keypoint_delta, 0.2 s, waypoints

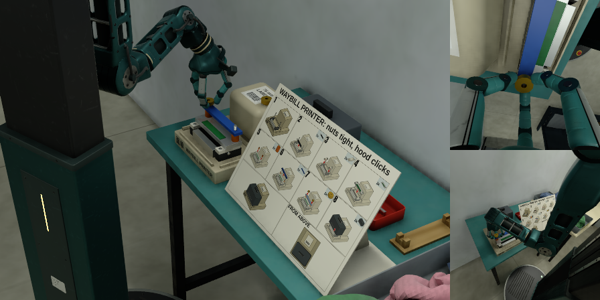R -44 860 1540, 0 100 0, -97 0 -24, 25, tips 0 -22 152, 16 9 151, -18 10 151. Base. Camera 994, 0 55 83, 100 0 0

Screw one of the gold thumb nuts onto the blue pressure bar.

R500499500486500483514500517t500509496i490495495m511493494
